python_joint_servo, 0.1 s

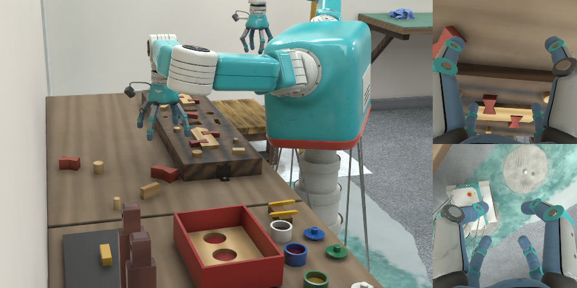R joints 105 107 -80 131 -65 92 8, 342 -382 181, -1 -1 -100, -79 -61 2, 60, tips 0 -36 123, 36 0 123, 0 37 123, -37 0 124. L joints 75 89 -61 130 -80 87 55, 387 328 94, 0 0 -100, 100 -6 0, 125, tips 0 69 123, 69 0 123, 0 -69 123, -69 0 123. Torso joints 317. Base. Camera -213 1623 599, 31 -88 -36, -94 -34 3
right.servo_j([1.829, 1.866, -1.405, 2.286, -1.143, 1.610, 0.146])
right.gripper.move(0.060)
right.move_thumb(0.000, -0.036, 0.123)
right.move_index(0.036, 0.000, 0.123)
right.move_middle(0.000, 0.037, 0.123)
right.move_ring(-0.037, 0.000, 0.124)
left.servo_j([1.307, 1.552, -1.057, 2.263, -1.399, 1.511, 0.962])
left.gripper.move(0.125)
left.move_thumb(0.000, 0.069, 0.123)
left.move_index(0.069, 0.000, 0.123)
left.move_middle(0.000, -0.069, 0.123)
left.move_ring(-0.069, 0.000, 0.123)
torso.move(0.317)
base.move(0.000, 0.000, 0.000)

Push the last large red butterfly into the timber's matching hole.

right.servo_j([1.828, 1.866, -1.405, 2.287, -1.144, 1.609, 0.146])
right.move_thumb(0.000, -0.037, 0.123)
right.move_index(0.037, 0.000, 0.124)
right.move_ring(-0.037, 0.000, 0.123)
left.servo_j([1.229, 1.723, -1.046, 2.232, -1.367, 1.457, 0.847])
left.move_ring(-0.070, 0.000, 0.123)
